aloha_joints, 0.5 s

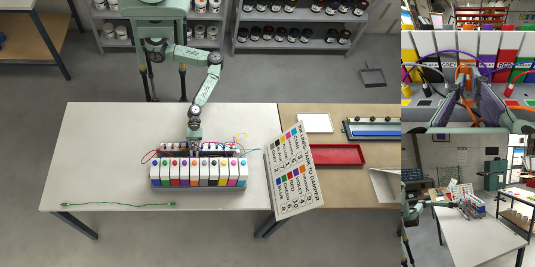R joints -77 94 94 105 -18 -26 101, 915 205 110, 98 -2 -20, -2 -100 0, 12. Torso joints 610. Base. Camera 1559 178 1434, -51 4 -86, 3 100 3
[-1.349, 1.638, 1.646, 1.829, -0.309, -0.460, 1.768, 0.10, 0.610, 0.000, 0.000, 0.000]

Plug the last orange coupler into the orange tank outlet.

[-1.362, 1.596, 1.660, 1.843, -0.268, -0.465, 1.770, 0.00, 0.610, 0.000, 0.000, 0.000]
